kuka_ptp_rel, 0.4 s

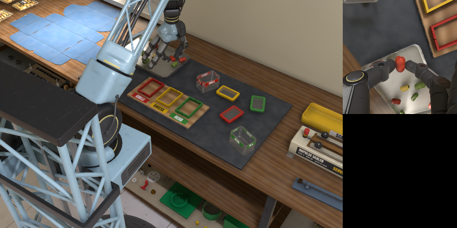R joints 8 46 29 100 -33 42 -108, 734 147 113, 1 -1 -100, -82 57 -2, 17, tips 0 -20 176, 30 115 165, 0 20 178, -30 117 163. Torso joints 488. Base. Camera -444 -563 1119, 61 37 -70, 52 -86 0

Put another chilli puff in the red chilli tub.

PTP_REL {A1 9.60, A2 -0.06, A3 1.77, A4 -0.31, A5 0.23, A6 1.50, A7 -11.27}
GRIP(1.8)
